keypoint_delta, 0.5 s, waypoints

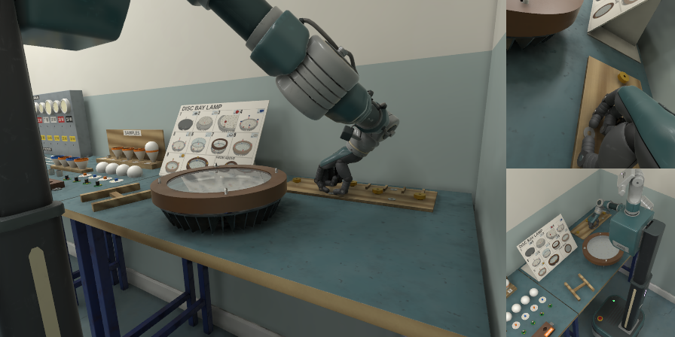R 199 245 766, -7 99 -7, -66 0 75, 5, tips 18 32 106, 18 59 108, 6 44 73, -10 40 64, -22 39 58. Base. Camera 249, -1 21 98, 100 5 0

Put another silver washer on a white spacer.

R499444500497501504503501497t500503499i501495498m500500495r500500495l501500496 B500500500
